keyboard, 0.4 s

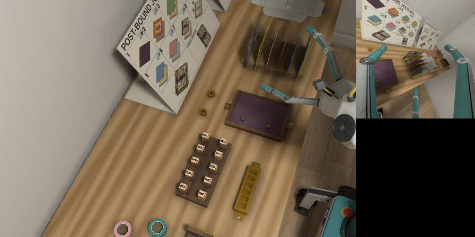R 236 699 541, -29 42 86, 90 -20 39, 175, tips 0 -96 200, 83 48 200, -83 48 200. Camera 966, -7 86 51, 100 8 0

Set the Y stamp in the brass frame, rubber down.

> a8 f2 s4 k3 q2 l1 x14 thumb 0 12 0 index -10 -6 0 middle 10 -6 0
